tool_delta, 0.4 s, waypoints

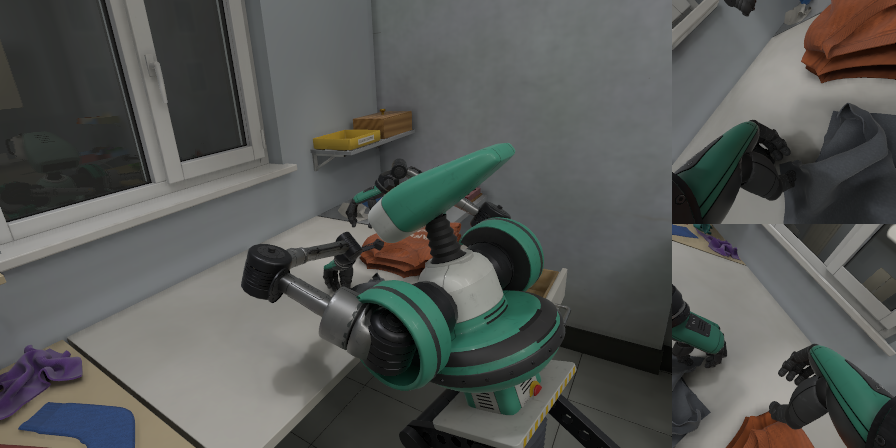R 43 483 1289, -13 99 3, -97 -13 22, 39, tips 15 20 124, 21 74 126, 4 75 125, -12 75 122, -27 77 109. L -34 647 1150, -2 100 1, 37 2 -93, 23, tips 15 -30 123, 21 -68 125, 4 -69 125, -12 -66 121, -28 -68 109. Base. Camera 1442, -3 35 94, 100 9 0

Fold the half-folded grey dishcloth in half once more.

R500501500500500500499t500500500i500500500m500499500r500500500l500499500 L499501504503500500477t503473490i499516495m500509497r500504500l500504500 B500500500
